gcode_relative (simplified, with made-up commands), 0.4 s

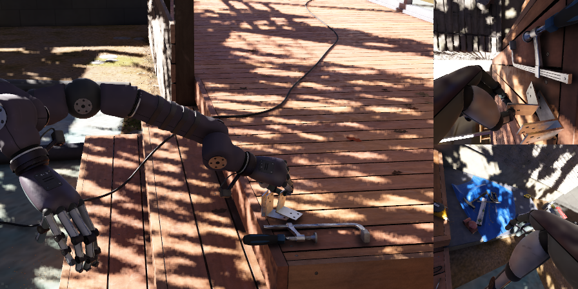R 674 59 395, 0 0 -100, 100 0 0, 114, tips 15 -24 137, 21 109 141, 4 109 141, -13 110 136, -28 111 118. L 642 837 230, -7 74 -66, -97 -20 -12, 0, tips 15 -33 139, 17 -45 140, 7 -37 66, -9 -36 57, -23 -36 52. Camera 1505 -597 942, -57 75 -33, 79 61 1

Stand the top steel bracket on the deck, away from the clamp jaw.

T2 G91 G1 X-32.7 Y47.6 Z4.0 A0.3 B-1.6 C0.2 S0.0
